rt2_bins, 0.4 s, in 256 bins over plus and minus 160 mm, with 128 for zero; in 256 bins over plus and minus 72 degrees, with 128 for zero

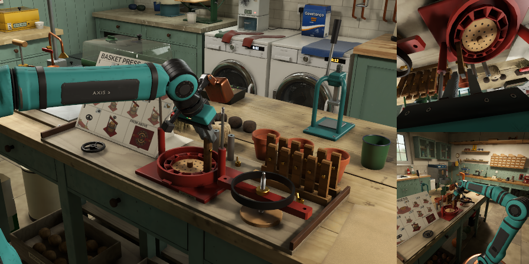R 601 15 160, 50 19 -85, -36 93 0, 22. Camera 15 -969 660, 45 80 -39, 87 -49 0

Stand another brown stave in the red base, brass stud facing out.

0 158 144 162 125 137 103 205
